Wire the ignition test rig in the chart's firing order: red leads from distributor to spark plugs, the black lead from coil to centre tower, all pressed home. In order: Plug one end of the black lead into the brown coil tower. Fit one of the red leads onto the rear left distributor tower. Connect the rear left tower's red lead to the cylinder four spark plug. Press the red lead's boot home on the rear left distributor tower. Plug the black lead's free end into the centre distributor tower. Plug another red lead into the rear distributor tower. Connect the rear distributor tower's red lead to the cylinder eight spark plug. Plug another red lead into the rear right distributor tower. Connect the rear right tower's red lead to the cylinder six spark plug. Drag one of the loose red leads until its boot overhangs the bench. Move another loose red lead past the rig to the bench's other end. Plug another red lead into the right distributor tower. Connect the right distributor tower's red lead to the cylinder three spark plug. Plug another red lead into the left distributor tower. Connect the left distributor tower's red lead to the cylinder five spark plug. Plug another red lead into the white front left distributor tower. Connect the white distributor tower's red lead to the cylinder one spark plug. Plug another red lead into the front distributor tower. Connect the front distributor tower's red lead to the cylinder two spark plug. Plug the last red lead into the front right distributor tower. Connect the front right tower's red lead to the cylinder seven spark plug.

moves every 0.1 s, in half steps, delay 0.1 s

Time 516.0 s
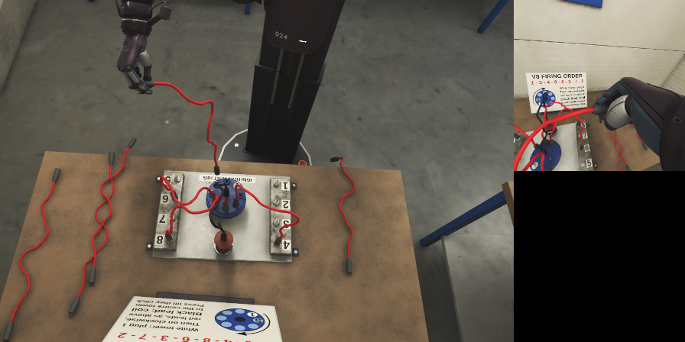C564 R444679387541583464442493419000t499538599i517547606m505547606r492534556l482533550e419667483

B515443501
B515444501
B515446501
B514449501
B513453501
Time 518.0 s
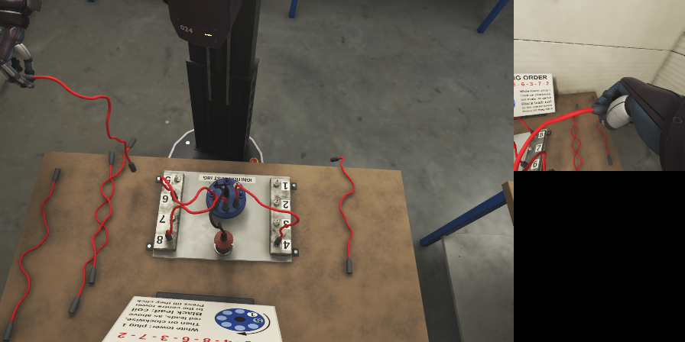C564 R385679387541583464442493419000t499538599i517547606m505547606r492534556l482533550e360667483

hold
hold
hold
hold
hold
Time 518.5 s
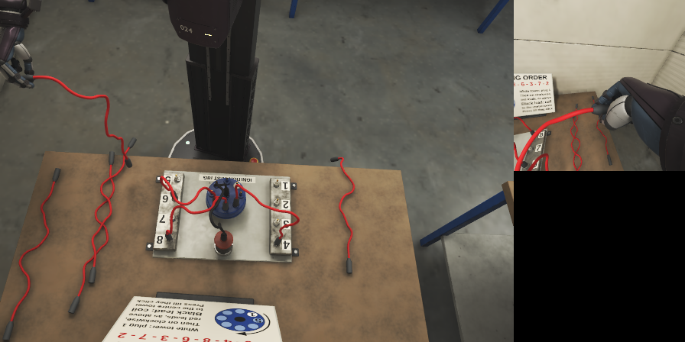C564 R385679387541584464442493419000t499538599i517547606m505547606r492534556l482533550e360667483

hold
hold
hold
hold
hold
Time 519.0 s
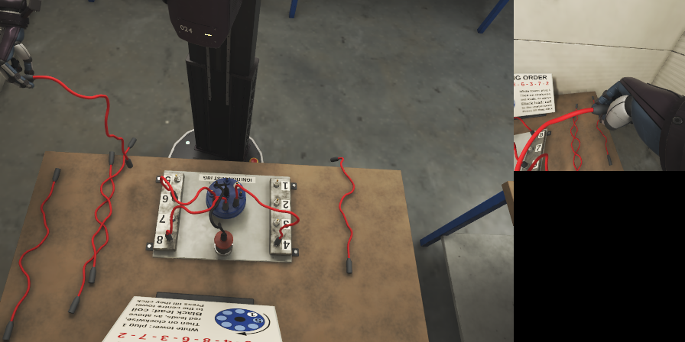C564 R385679387541583464442493419000t499538599i517547606m505547606r492534556l482533550e360667483

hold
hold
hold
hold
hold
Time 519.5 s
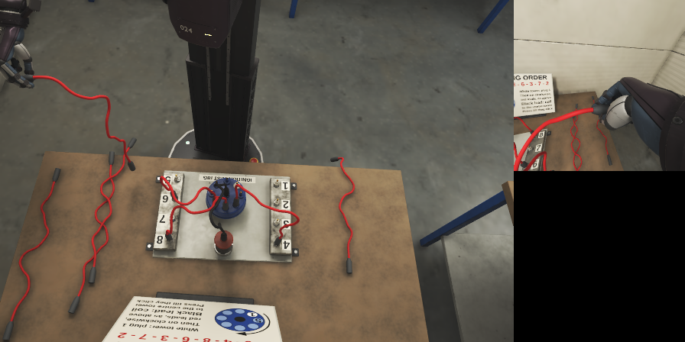C564 R385679387541583464442493419000t499538599i517547606m505547606r492534556l482533550e360667483

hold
R486504478499508497500
R467508457497516497500
R455512440495524496500
R453514435495530496500
